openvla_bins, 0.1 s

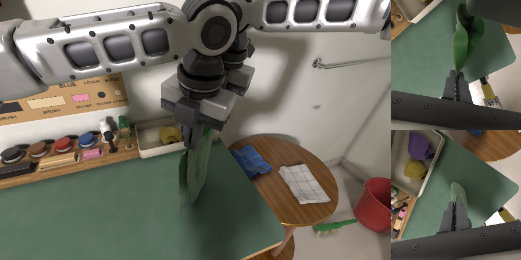R 48 -46 461, -13 75 65, 89 38 -26, 4. L -7 23 372, -11 73 68, 89 37 -26, 4. Base. Head -10 37. Camera 1265, 0 -80 -60

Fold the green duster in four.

135 129 126 129 134 134 14 131 127 127 130 135 133 13 128 128 128 128 128
